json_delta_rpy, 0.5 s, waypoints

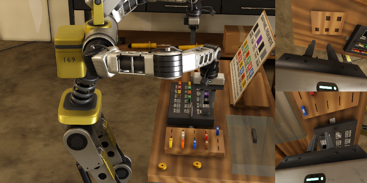R 451 -177 99, 0 1 -100, -99 13 0, 26. L 460 327 168, 0 0 -100, -13 -99 0, 39. Base. Camera 160 -1653 913, 2 89 -46, 100 -2 0

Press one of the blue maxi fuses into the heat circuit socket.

{"right": {"position": {"x": 30.2, "y": -84.7, "z": -22.0}, "rotation": {"roll": -0.4, "pitch": 0.3, "yaw": 0.1}}, "left": {"position": {"x": 0.5, "y": -0.6, "z": 0.0}, "rotation": {"roll": 0.0, "pitch": 0.1, "yaw": 0.0}}}
